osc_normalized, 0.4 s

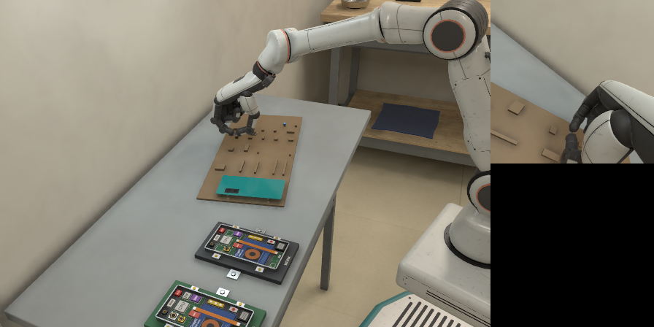R 719 156 38, -4 8 -100, 89 45 0, 0, tips 24 52 155, 26 80 158, 9 63 97, -14 58 86, -31 57 78. Base. Camera -74 927 706, 58 -58 -57, -74 -67 -5

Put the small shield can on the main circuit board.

[-0.385, 0.443, 0.090, 0.003, 0.006, -0.079, 1.00, 0.000, 0.000, 0.000, 0.000, 0.000, 0.000, 0.000, 0.000, 0.000, 0.000, 0.000, 0.000, 0.000, 0.000, 0.000, 0.000, 0.000, 0.000]
